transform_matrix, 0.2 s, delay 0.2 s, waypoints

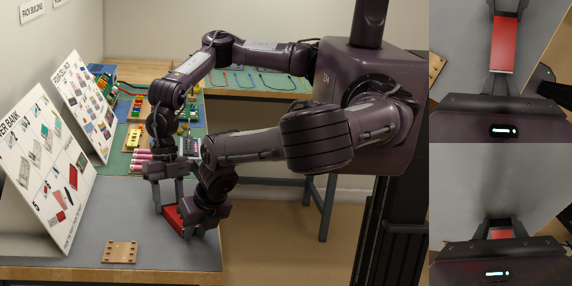R 476 -32 17, -12 26 -96, -91 -42 0, 48. L 415 100 18, 17 -38 -91, -91 -42 0, 24. Base. Camera 479 1108 639, -9 -93 -36, -100 6 7
right matrix: 0.403 -0.907 -0.122 0.476 -0.867 -0.421 0.265 -0.032 -0.291 -0.001 -0.957 0.017; gripper: 0.048
left matrix: 0.384 -0.907 0.174 0.415 -0.825 -0.421 -0.378 0.100 0.416 0.001 -0.909 0.018; gripper: 0.024
base: 0.000 0.000 0.000

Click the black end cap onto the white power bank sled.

right matrix: 0.406 -0.905 -0.128 0.471 -0.867 -0.426 0.260 -0.022 -0.290 0.005 -0.957 0.016; gripper: 0.038
left matrix: 0.382 -0.907 0.177 0.420 -0.823 -0.421 -0.382 0.090 0.421 0.000 -0.907 0.019
